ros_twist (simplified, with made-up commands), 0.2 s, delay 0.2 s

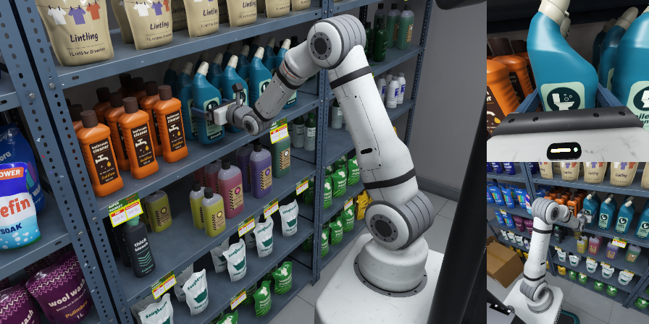R 730 -149 480, 99 -14 -1, -14 -99 0, 98. Base. Camera -80 721 921, 54 -69 -49, -81 -58 -6

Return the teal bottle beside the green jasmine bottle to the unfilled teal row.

twist: {linear: {x: 0.000, y: 0.000, z: -0.017}, angular: {x: 0.00, y: 0.00, z: 0.00}}
gripper: {position: 0.089}
cmd_vel: {linear: {x: 0.000, y: 0.000}, angular: {z: 0.00}}
